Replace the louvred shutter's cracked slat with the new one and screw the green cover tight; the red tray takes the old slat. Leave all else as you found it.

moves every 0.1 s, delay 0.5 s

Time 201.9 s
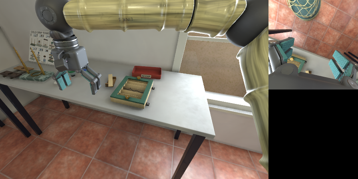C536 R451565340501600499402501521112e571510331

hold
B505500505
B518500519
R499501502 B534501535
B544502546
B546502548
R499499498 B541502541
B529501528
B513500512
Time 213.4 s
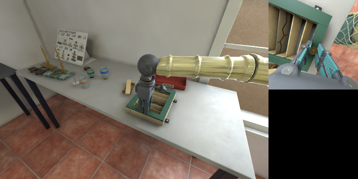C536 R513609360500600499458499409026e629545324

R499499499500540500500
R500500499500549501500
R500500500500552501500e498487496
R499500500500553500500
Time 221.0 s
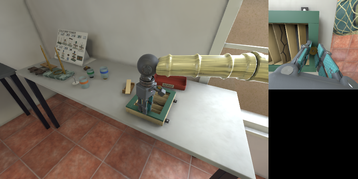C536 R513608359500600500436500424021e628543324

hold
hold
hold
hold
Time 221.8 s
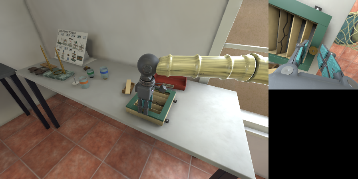C536 R513608359500600500457499410040e628544324

R499500499500551500500
R499499500500552500500e497487497
R500499500500552501500
R500500500500552501500
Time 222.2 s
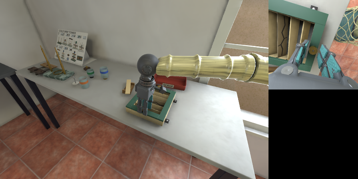C536 R513608359500600500444500417040e628544324

R500500500500553500500
R499499500499553500500
R500499500500552501500
R501499500500552501500
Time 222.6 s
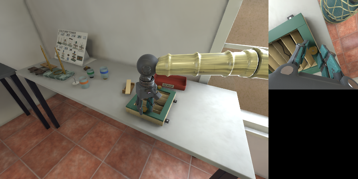C536 R513608359500600500401500486040e627536322

R500500499500552501500
R499500500500553500500
R499499500500552500500
R499499500500552501500
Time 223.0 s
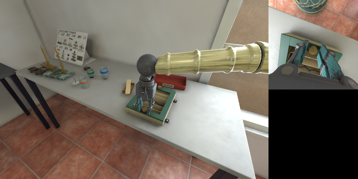C536 R513608359500600500415500552040e625530321

R500500500500553501500
R500500500499554500500
R500499500499554500500e489479492
R500499500500555500500
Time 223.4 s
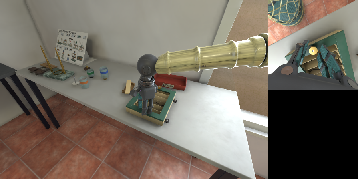C536 R513608359500600500487500599040e621519317

R500499500500555500500
R499500500500555500500
R499500500500555500500
R500500499500555500500
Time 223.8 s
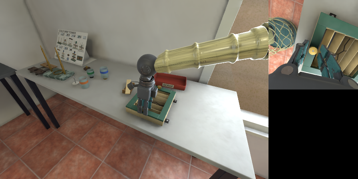C536 R513608359500600500554500584040e618511314

R500499499500555500500
R500499500500555500500
R499500500500555500500
R499500500500554500500
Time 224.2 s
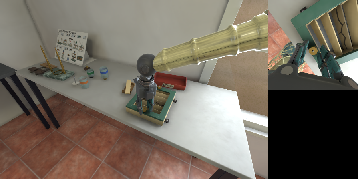C536 R513608360500600499600500507040e609498309

R500499500500554500500
R500499500500555500500
R500500499500553500500
R500500499500543500500
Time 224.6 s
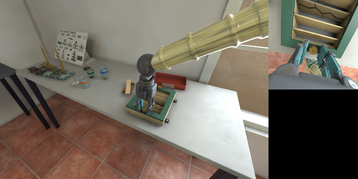C536 R513608360500600500579500439040e601489304

R500500500500530500500
R500500500500516500500
hold
hold
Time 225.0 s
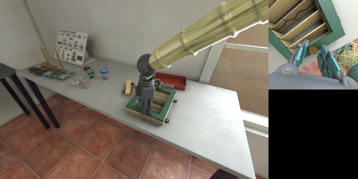C536 R513608360500600500509500400040e586477297

R500500500500499500474
hold
hold
hold
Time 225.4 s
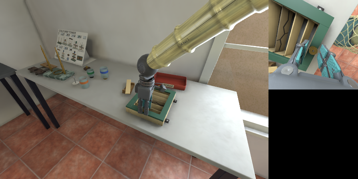C536 R513608360500600500462500408040e576472293

hold
R500499500500492500500
R500499500500480500500
R500499500500466500500
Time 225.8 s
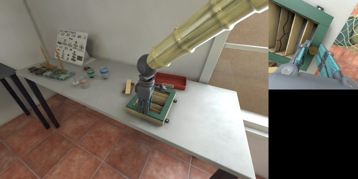C536 R513608360500600500462500408022e576472293

R499499500500454500500
R499499500500447500500
R499499500500445500500e537526516
R500498500500445501500
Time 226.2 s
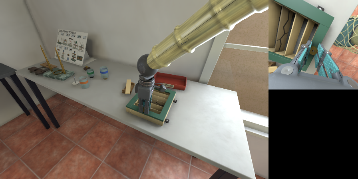C536 R513608360500600500466500406021e577472293

R500498500500445501500
R500498500500445500500
R499498500500445500500
R499498500500445501500
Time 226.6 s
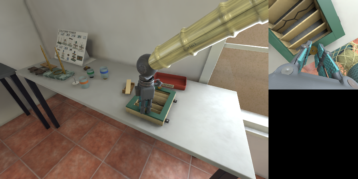C536 R513608359501600500529500404021e590480299

R499498500500445501500
R500498500500445500500
R500497500500445500500
R500497500500444500500
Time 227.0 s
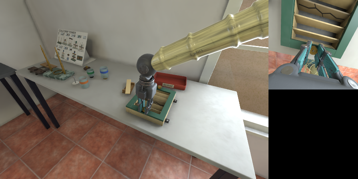C536 R513608359501600500590499457021e604492306

R499497500500444500500
R499497500500446500500
R500497500500447500500
R500500500500447500500
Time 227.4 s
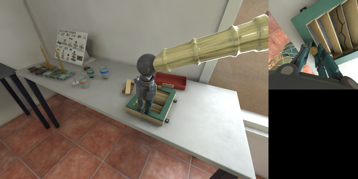C536 R513608359500600500588500547021e616508313

R500501500500447500500
R500501500501447499500
R499500500501447499500
R499500500500447499500
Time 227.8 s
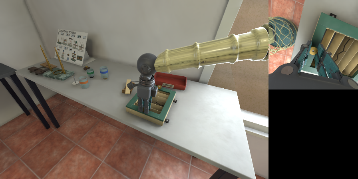C536 R513607359500600500525500597021e621518316

R500500500500448500500e506520506
R500499500500448500500
R500500500500447499500
R499500500500447499500e504519506
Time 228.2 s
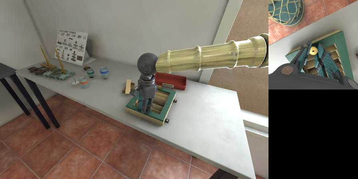C536 R513607359500600500457500590021e624524318

R500500500500447500500
R500500500500447500500
R499500499501448499500
R499500499501449499500e502515504
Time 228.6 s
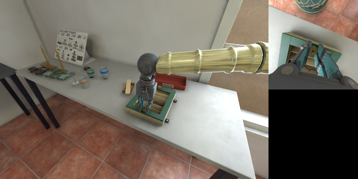C536 R513607359500600500406500533021e626532321

R500499500500456499500
R500500500500466500500
R499500500500481500500
hold
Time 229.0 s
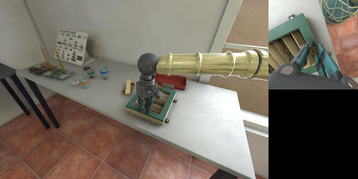C536 R513607359499600500411499455021e628540323

R500499500500499500500
hold
hold
R500497500
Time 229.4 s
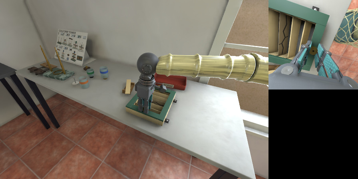C536 R513607359500600500460500409021e628545324

R500493500
R499488499
R498486500500502500500
R495488503500508500500
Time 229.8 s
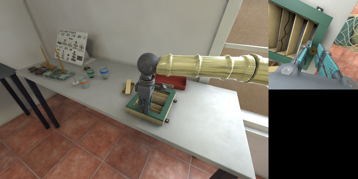C536 R513607359500600500462500408021e628545324

R490492507500517500500
R482495512500530500500
R475496515500540500500e474487512
R471497517500546500500
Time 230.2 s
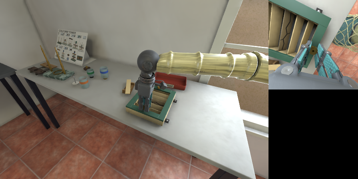C536 R513604359500600500461500408021e628544324

R470500518500549501500
R470501519500550501500
R470502519500550501500
R470503518500550501500
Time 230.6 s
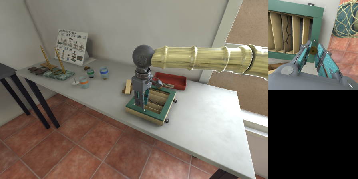C536 R506600364500600500427500432021e620538327

R471505518501550500500
R471507518501550500500
R471510518501547501500
R476515515500539501500
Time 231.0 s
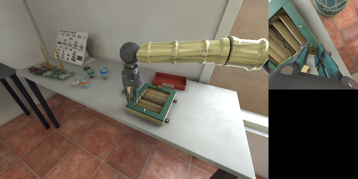C536 R494600371500600499400500490021e609533331

R483520510500529501500
R491526505501517501500
R497529502
R500525500500501500500
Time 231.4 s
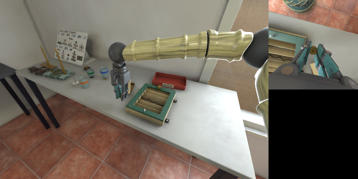C536 R482603379501600500420501561021e594526335

R500517500
R500509500
R500504499
R500502499
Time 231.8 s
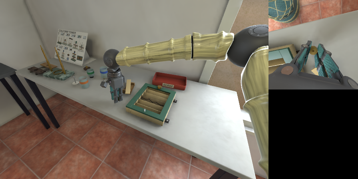C536 R475613383500600500448500585021e584526338

hold
hold
R500501500500500500522
hold
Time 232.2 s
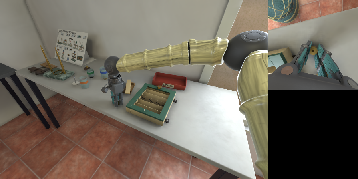C536 R475620383500600500448500585021e583530340

hold
hold
R499496500
R499490500
R500479500500501500500
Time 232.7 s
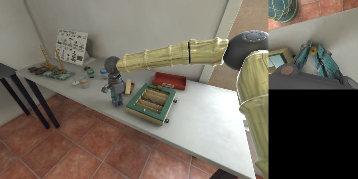C536 R475620383500600500448500585026e583530340

R501468500500502500500
R504466501500508500507
R508473503500516500500
R514483506500527500500
